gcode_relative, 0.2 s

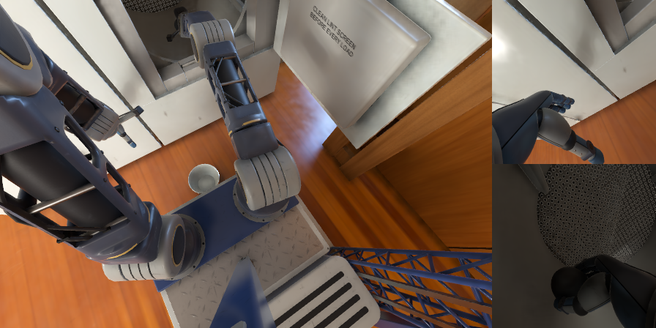R 1027 -248 356, 49 -8 -87, 85 -14 50, 46, tips 13 12 105, 17 70 105, 4 71 105, -10 69 102. L 570 138 417, -8 -3 -100, -95 -32 8, 81, tips 13 10 103, 18 -89 104, 3 -89 105, -11 -90 102. Camera 110 -29 975, 31 -19 -93, -51 -86 0

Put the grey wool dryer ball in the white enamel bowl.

T1 G91 G1 X-28.1 Y4.5 Z36.5 A0.0 B0.0 C0.0 S30.6
T1 M100 (thumb) -1.0 -10.0 2.8
T1 M100 (index) 0.6 6.9 0.9
T1 M100 (middle) 0.3 5.3 0.0
